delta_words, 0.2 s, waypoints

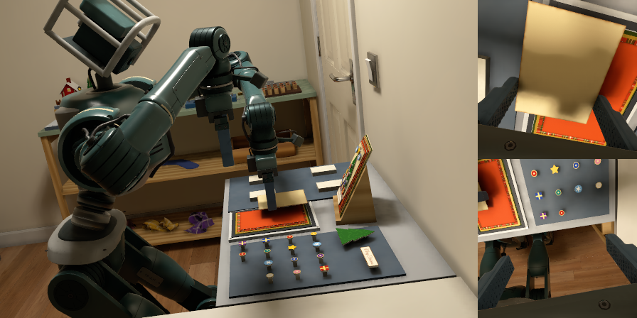R -68 293 999, -1 100 2, 6 2 -100, 110. L 6 492 1216, -1 100 1, 0 1 -100, 89. Base. Camera 535, -4 30 95, 99 15 0

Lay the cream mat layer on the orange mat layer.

R right 0 L near 3 tipaway 0 close 5 B500500500
